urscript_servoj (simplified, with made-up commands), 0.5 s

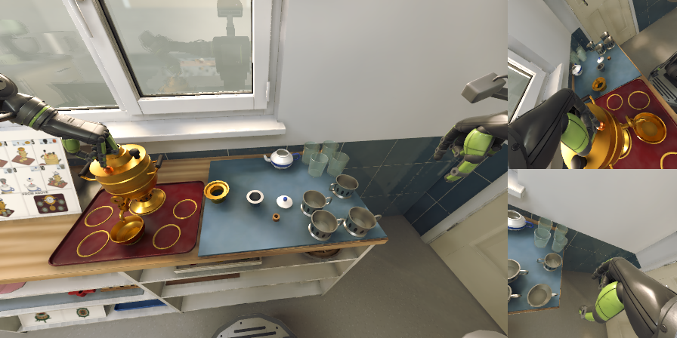R joints 125 92 -84 124 79 -105 52, 337 -443 303, 0 -1 -100, 88 -48 0, 38, tips 15 10 124, 15 84 125, 6 43 74, -10 40 66, -22 39 60. L joints 107 60 -97 69 130 -87 -68, 498 351 242, 1 0 -100, -19 98 0, 0, tips 21 -43 81, 19 -40 121, 6 -44 74, -10 -40 66, -22 -39 60. Torso joints 328. Base. Head -6 42. Camera 98 -12 544, 74 -7 -67, -10 -100 0
right: servoj([2.1763, 1.6123, -1.4744, 2.1632, 1.3740, -1.8287, 0.9161])
right: rq_move(154)
right: set_thumb([0.015, 0.010, 0.124])
right: set_index([0.015, 0.084, 0.125])
right: set_middle([0.006, 0.043, 0.074])
right: set_ring([-0.010, 0.040, 0.066])
right: set_little([-0.022, 0.039, 0.060])
left: servoj([1.8733, 1.0488, -1.6875, 1.1998, 2.2672, -1.5181, -1.1898])
left: rq_move(255)
left: set_thumb([0.021, -0.043, 0.081])
left: set_index([0.019, -0.040, 0.121])
left: set_middle([0.006, -0.044, 0.074])
left: set_ring([-0.010, -0.040, 0.066])
left: set_little([-0.022, -0.039, 0.060])
set_torso([0.328])
set_base([0.000, 0.000, 0.0000])
set_head([-0.0989, 0.7353])

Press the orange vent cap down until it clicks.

right: servoj([2.1758, 1.6069, -1.4748, 2.1592, 1.3738, -1.8298, 0.9171])
right: set_thumb([0.015, 0.011, 0.124])
right: set_index([0.015, 0.083, 0.125])
right: set_middle([0.006, 0.043, 0.075])
right: set_little([-0.021, 0.039, 0.060])
left: servoj([1.8651, 1.0454, -1.6865, 1.1873, 2.2582, -1.5270, -1.1961])
left: set_thumb([0.022, -0.045, 0.080])
left: set_index([0.015, -0.060, 0.128])
left: set_middle([0.006, -0.044, 0.075])
set_base([0.000, 0.000, -0.0001])
